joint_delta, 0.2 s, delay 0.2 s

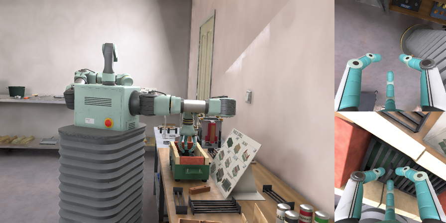R joints 93 75 -103 136 -127 98 8, 331 -332 102, 2 1 -100, -92 -40 -2, 28, tips 0 -22 146, 19 11 146, -19 11 147. L joints 110 33 -99 106 -107 106 -76, 466 139 239, 0 1 -100, -40 -92 -1, 47, tips 0 32 146, 27 -16 147, -27 -16 146. Torso joints 354. Base. Camera -1225 -768 517, 93 34 -12, 34 -94 4

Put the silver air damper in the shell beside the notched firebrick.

R577429574434569617599501t500500500i499500500m500500500 L500500500499500500499499t500501500i500500500m500500500 B500500500
